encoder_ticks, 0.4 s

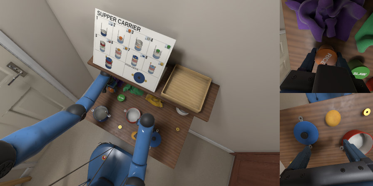R joints -16 6 106 0 -112 16, 449 -107 118, 0 0 -100, 0 100 0, 94. L joints 7 33 49 0 -82 -7, 615 276 28, 0 -1 -100, 0 -100 1, 58. Torso joints 751. Base. Camera 293 -133 1037, 36 17 -92, 47 -88 2
1861,2117,3250,2048,777,2236,94,2122,2425,2607,2051,1111,1973,58,751,0,0,2048

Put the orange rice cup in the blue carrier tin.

1861,2117,3250,2048,777,2236,94,2122,2419,2622,2051,1102,1973,54,751,0,0,2048
